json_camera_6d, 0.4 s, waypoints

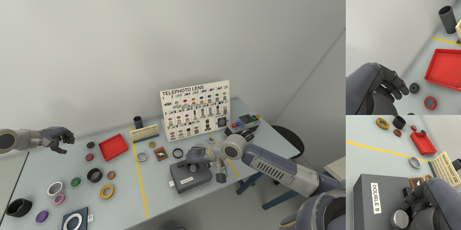R 91 238 623, 0 71 71, -96 -21 21, 19, tips 14 24 124, 16 70 125, 7 45 69, -10 42 62, -22 41 56. L -445 132 587, 0 70 71, -6 71 -70, 31, tips 15 -24 124, 21 -69 125, 4 -70 125, -12 -70 122, -28 -72 110. Base. Camera 702, 0 -71 -71
{"right": {"position": [0.091, 0.238, 0.623], "rotation": [-0.292, 0.678, -0.675, -0.957, -0.207, 0.206], "gripper": 0.019, "thumb": [0.014, 0.024, 0.124], "index": [0.016, 0.070, 0.125], "middle": [0.007, 0.045, 0.069], "ring": [-0.010, 0.042, 0.062], "little": [-0.022, 0.041, 0.056]}, "left": {"position": [-0.445, 0.132, 0.587], "rotation": [0.998, 0.041, -0.039, -0.057, 0.711, -0.701], "gripper": 0.031, "thumb": [0.015, -0.024, 0.124], "index": [0.021, -0.069, 0.125], "middle": [0.004, -0.070, 0.125], "ring": [-0.012, -0.070, 0.122], "little": [-0.028, -0.072, 0.110]}, "base": [0.000, 0.000, 0.000]}

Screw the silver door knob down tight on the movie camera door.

{"right": {"position": [0.091, 0.237, 0.622], "rotation": [-0.300, 0.673, -0.676, -0.954, -0.214, 0.211], "gripper": 0.006, "thumb": [-0.002, 0.033, 0.124], "index": [0.032, 0.060, 0.125], "middle": [0.007, 0.045, 0.068], "ring": [-0.010, 0.042, 0.062], "little": [-0.021, 0.041, 0.055]}, "left": {"position": [-0.444, 0.132, 0.587], "rotation": [0.998, 0.041, -0.039, -0.057, 0.711, -0.701], "gripper": 0.031, "thumb": [0.015, -0.023, 0.125], "index": [0.021, -0.070, 0.125], "middle": [0.004, -0.071, 0.125], "ring": [-0.012, -0.070, 0.122], "little": [-0.028, -0.072, 0.110]}, "base": [0.000, 0.000, 0.000]}
